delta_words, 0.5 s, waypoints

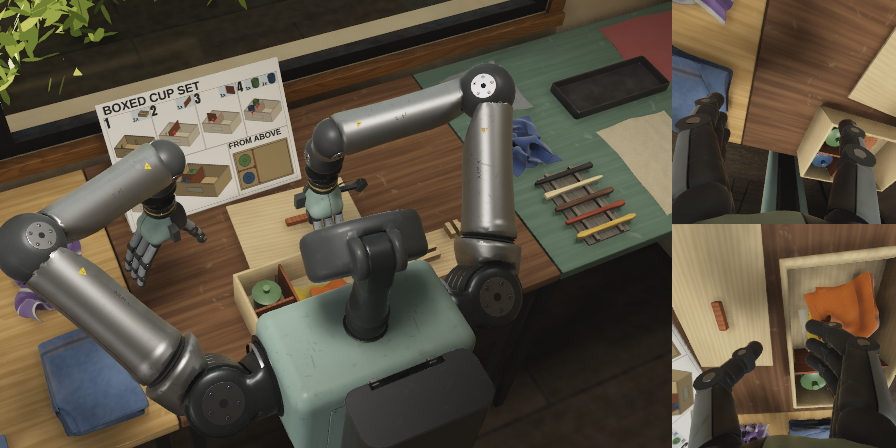R 42 1411 1107, 0 100 0, 42 0 -91, 50, tips 0 -35 145, 23 33 147, 0 33 147, -23 33 147. L -254 1358 991, 0 100 1, 79 -1 62, 126, tips 0 76 145, 23 -74 147, 0 -74 147, -23 -74 147. Base. Camera 1554, 4 78 62, 100 -5 0

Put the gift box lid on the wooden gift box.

R left 31 down 23 away 71 cw 1 close 7t500503500i500497500m500498500r500497500 L right 0t500500500i500500500m500500500r500501500 B500500500
